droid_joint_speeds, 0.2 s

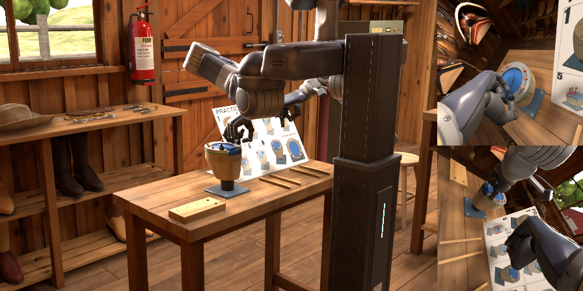R joints 89 46 -61 130 79 -90 -29, 370 -245 1018, 25 0 -97, 63 76 16, 0, tips 21 44 80, 17 48 125, 7 44 74, -10 40 66, -22 39 60. L joints -14 104 -110 86 87 -104 150, 404 -41 970, 0 0 -100, -59 -81 0, 12, tips 17 -27 106, 18 -66 108, 6 -44 74, -10 -40 66, -21 -39 60. Torso joints 577. Base. Camera -748 1137 1394, 71 -66 -25, -69 -73 -1

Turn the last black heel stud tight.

[0.00, 0.00, 0.00, 0.00, 0.00, 0.00, 0.00, 1.00, 0.000, 0.000, 0.000, 0.000, 0.000, 0.000, 0.000, 0.000, 0.000, 0.000, 0.000, 0.000, 0.000, 0.000, 0.000, 0.00, -0.01, 0.00, -0.01, -0.01, 0.00, -0.01, 0.88, 0.000, -0.013, 0.000, -0.001, 0.011, 0.000, 0.000, 0.000, 0.000, 0.000, 0.000, 0.000, 0.000, 0.000, 0.000, 0.000, 0.000, 0.000, 0.00]
